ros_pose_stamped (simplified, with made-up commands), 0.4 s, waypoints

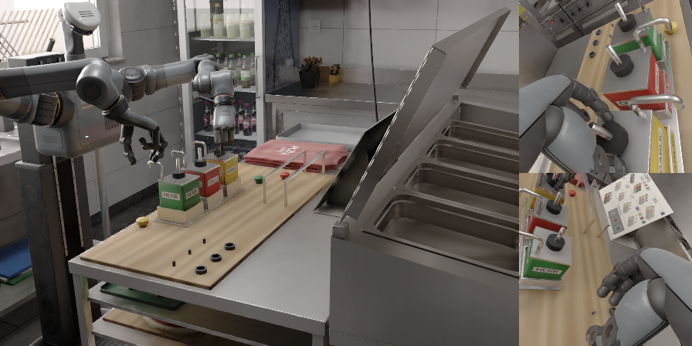R 525 -318 245, 1 0 -100, 59 81 1, 36, tips 17 21 124, 26 73 125, 6 73 125, -13 40 66. L 513 97 156, -2 1 -100, -52 85 3, 28, tips 16 -16 124, 26 -75 125, 6 -44 64, -13 -42 58. Base. Camera 1389 -1451 649, -41 86 -31, 90 43 -2
right_pose: {position: {x: 0.5254, y: -0.3177, z: 0.2453}, orientation: {x: 0.307, y: 0.952, z: 0.002, w: 0.002}}
right_gripper: {position: 0.0360}
right_thumb: {thumb_x: 0.0169, thumb_y: 0.0206, thumb_z: 0.1237}
right_index: {index_x: 0.0259, index_y: 0.0730, index_z: 0.1249}
right_middle: {middle_x: 0.0056, middle_y: 0.0733, middle_z: 0.1245}
right_ring: {ring_x: -0.0131, ring_y: 0.0403, ring_z: 0.0663}
left_pose: {position: {x: 0.5127, y: 0.0973, z: 0.1564}, orientation: {x: 0.273, y: -0.962, z: -0.010, w: 0.010}}
left_gripper: {position: 0.0276}
left_thumb: {thumb_x: 0.0162, thumb_y: -0.0158, thumb_z: 0.1235}
left_index: {index_x: 0.0261, index_y: -0.0754, index_z: 0.1251}
left_middle: {middle_x: 0.0056, middle_y: -0.0443, middle_z: 0.0643}
left_ring: {ring_x: -0.0134, ring_y: -0.0418, ring_z: 0.0578}
base: {forward: 0.0000, left: 0.0000, turn_left: 0.000}

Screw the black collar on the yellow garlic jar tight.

right_pose: {position: {x: 0.5262, y: -0.3183, z: 0.2448}, orientation: {x: 0.308, y: 0.952, z: 0.002, w: 0.002}}
right_gripper: {position: 0.0365}
right_thumb: {thumb_x: 0.0170, thumb_y: 0.0212, thumb_z: 0.1236}
right_index: {index_x: 0.0262, index_y: 0.0732, index_z: 0.1249}
right_ring: {ring_x: -0.0134, ring_y: 0.0399, ring_z: 0.0661}
left_pose: {position: {x: 0.5104, y: 0.0986, z: 0.1556}, orientation: {x: 0.631, y: -0.776, z: -0.013, w: 0.005}}
left_gripper: {position: 0.0264}
left_thumb: {thumb_x: 0.0172, thumb_y: -0.0164, thumb_z: 0.1235}
left_index: {index_x: 0.0258, index_y: -0.0757, index_z: 0.1251}
left_middle: {middle_x: 0.0056, middle_y: -0.0433, middle_z: 0.0733}
left_ring: {ring_x: -0.0133, ring_y: -0.0400, ring_z: 0.0666}
